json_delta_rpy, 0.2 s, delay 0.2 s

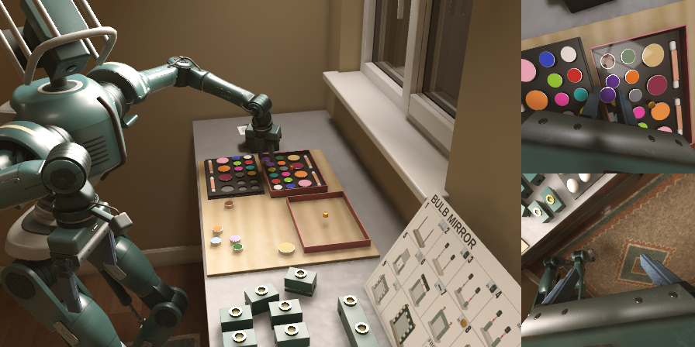R 321 -451 319, 0 0 -100, 0 -100 0, 110. L 400 523 71, 2 25 -97, 99 -10 -1, 28. Base. Camera 754 -1053 878, -20 86 -48, 98 21 -3

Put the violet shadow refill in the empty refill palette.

{"left": {"position": {"x": -8.2, "y": -30.2, "z": -0.6}, "rotation": {"roll": -0.5, "pitch": -0.1, "yaw": -7.2}, "grip": 0.23}}
